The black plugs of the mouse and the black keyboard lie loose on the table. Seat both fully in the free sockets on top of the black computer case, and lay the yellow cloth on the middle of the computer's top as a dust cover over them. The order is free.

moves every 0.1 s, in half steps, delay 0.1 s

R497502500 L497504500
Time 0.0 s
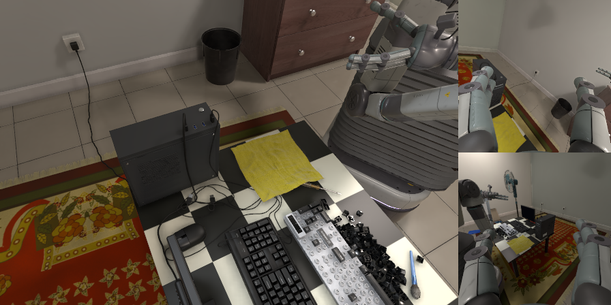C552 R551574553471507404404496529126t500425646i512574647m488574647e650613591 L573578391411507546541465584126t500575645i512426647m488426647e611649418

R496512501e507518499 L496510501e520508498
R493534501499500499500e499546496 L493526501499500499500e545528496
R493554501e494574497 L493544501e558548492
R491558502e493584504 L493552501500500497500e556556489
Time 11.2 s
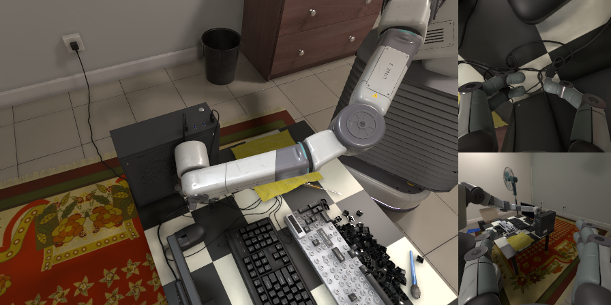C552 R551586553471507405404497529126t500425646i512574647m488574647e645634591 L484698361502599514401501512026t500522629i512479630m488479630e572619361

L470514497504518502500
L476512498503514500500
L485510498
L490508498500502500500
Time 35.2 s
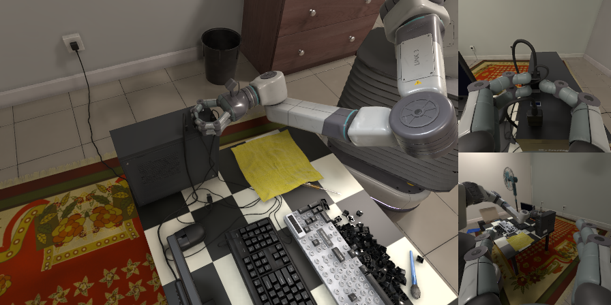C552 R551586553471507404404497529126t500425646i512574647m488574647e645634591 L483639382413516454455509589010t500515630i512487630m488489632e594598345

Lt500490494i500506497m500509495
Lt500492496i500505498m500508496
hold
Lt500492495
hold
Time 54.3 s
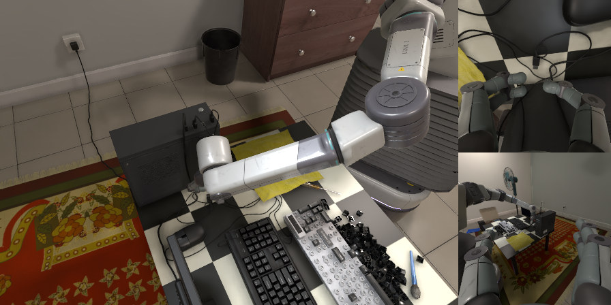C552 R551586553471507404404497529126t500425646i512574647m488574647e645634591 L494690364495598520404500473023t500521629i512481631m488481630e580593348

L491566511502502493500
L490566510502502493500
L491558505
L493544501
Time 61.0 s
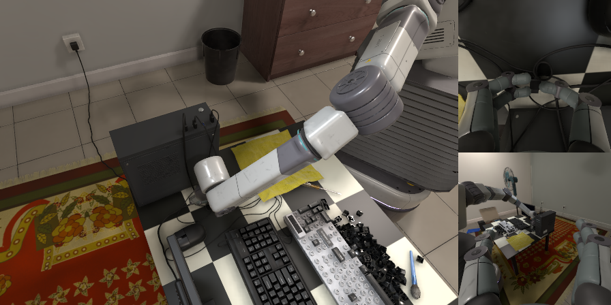C552 R551586553471507404404497529126t500425646i512574647m488574647e645634591 L494708363496598521404503472011t500515628i512487628m488488630e566593354

L492522500t500492496
hold
hold
L493520498
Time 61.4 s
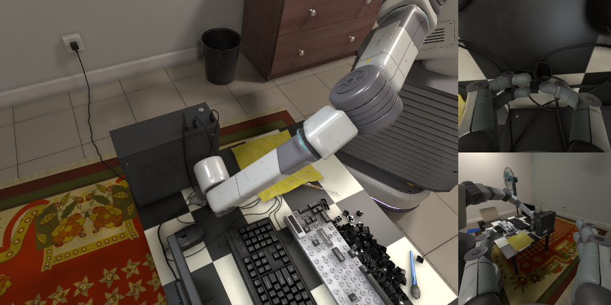C552 R551586553471507404404497529126t500425646i512574647m488574647e645634591 L494708363496598521404503472011t500515628i512487628m488487629e566593355

hold
L492522500
hold
hold
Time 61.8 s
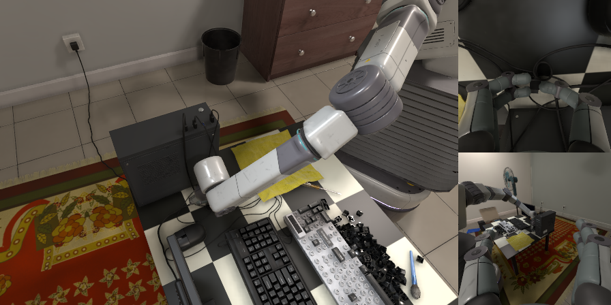C552 R551586553471507404404497529126t500425646i512574647m488574647e645634591 L494708363497598521404503472011t500515628i512487628m488487629e566593355

hold
L493514501
L493506501500498500500
L493496501
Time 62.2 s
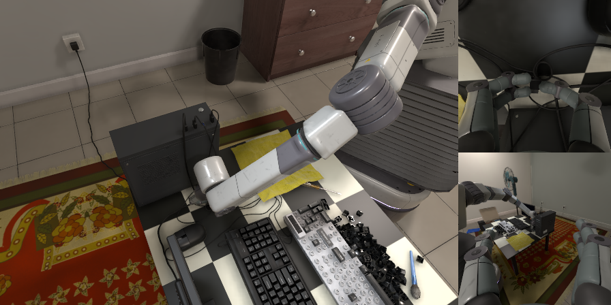C552 R551586553471507405404497529126t500425646i512574647m488574647e645634591 L494708363496598521404503472011t500515628i512487629m488487630e566593355

L493484501501500499500t500491495i500507497m500508496
L494472500t500492496i500507497m500507497
L496464498t500494497i500506497m500506498
L497460497
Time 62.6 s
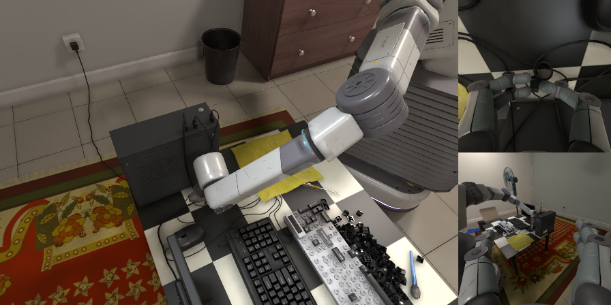C552 R551586553471507404404497529126t500425646i512574647m488574647e645634591 L493703364497598521404503471010t500515629i512487630m488488630e570593352

L497460497
L496466498
L496472498
L497484500
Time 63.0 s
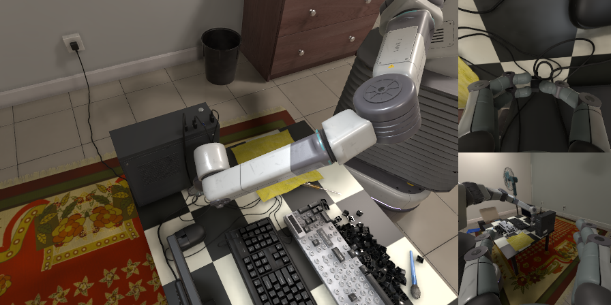C552 R551586553471507404404497529126t500425646i512574647m488574647e645634591 L493694363496598521404503471010t500516629i512487630m488488631e576593349

L496494501
hold
hold
L497506500
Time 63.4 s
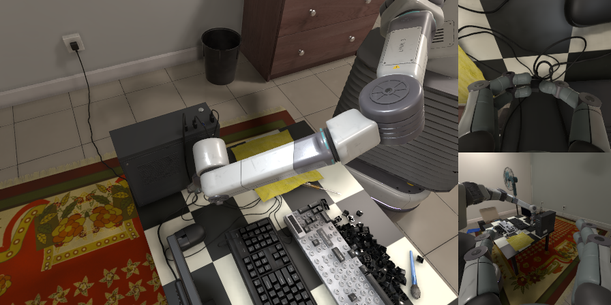C552 R551586553471507404404497529126t500425646i512574647m488574647e645634591 L493690363497598521404503471010t500516629i512487630m488488631e577593349

hold
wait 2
L500500500496506504500
L501492501491514511500
L503486500488518517500
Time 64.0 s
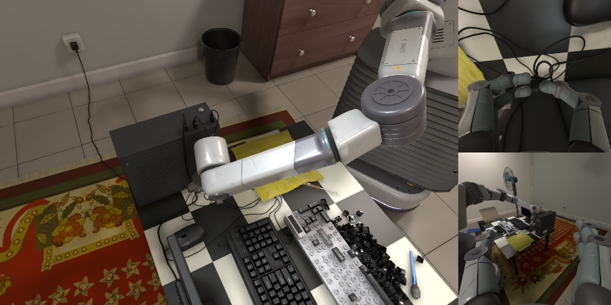C552 R551586553471507404404497529126t500425646i512574647m488574647e645634591 L494690363495598519403500474010t500516629i512487630m488488631e578593348

L503482500488522519500
L503478500486524521500
L503476500485526522500
L504478499484526521500
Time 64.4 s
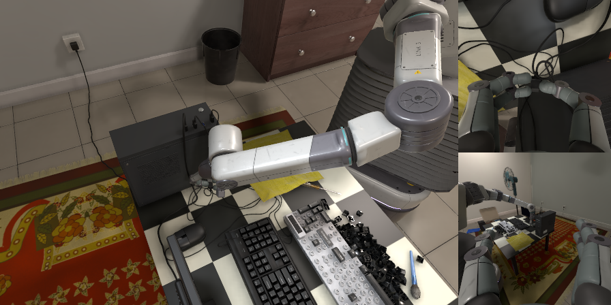C552 R551586553471507404404497529126t500425646i512574647m488574647e645634591 L494684363483598511402484491010t500516629i512487630m488488631e587593345

L504478499484526523500
L503478500485526522500
L504478502485526522500e564510493
L504478502485528522500e564514495
